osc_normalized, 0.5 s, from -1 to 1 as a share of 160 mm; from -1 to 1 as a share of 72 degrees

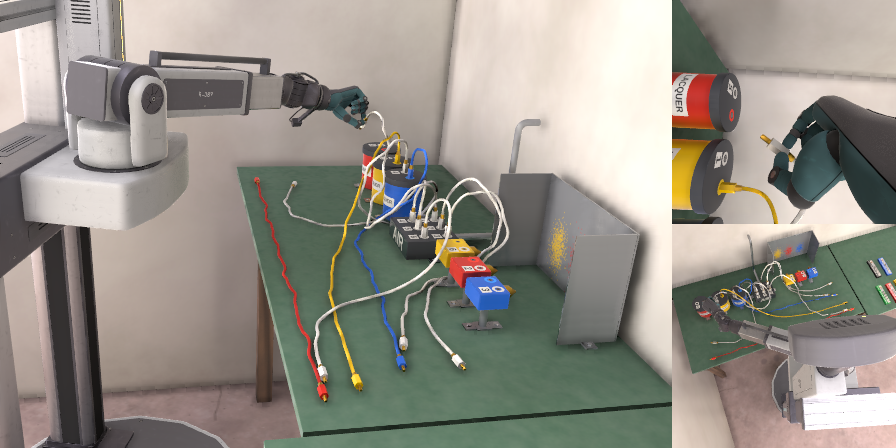R 464 650 1010, 84 -5 -54, 24 93 28, 0, tips 19 36 105, 19 57 103, 7 32 70, -8 28 64, -17 31 57. Base. Camera 611 -1306 1518, -10 92 -38, 99 13 5

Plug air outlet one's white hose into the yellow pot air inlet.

[0.447, 0.057, -0.215, -0.244, -0.217, 0.060, 1.00, 0.000, 0.000, 0.000, 0.000, 0.000, 0.000, 0.000, 0.000, 0.000, 0.000, 0.000, 0.000, 0.000, 0.000, 0.000, 0.000, 0.000, 0.000]
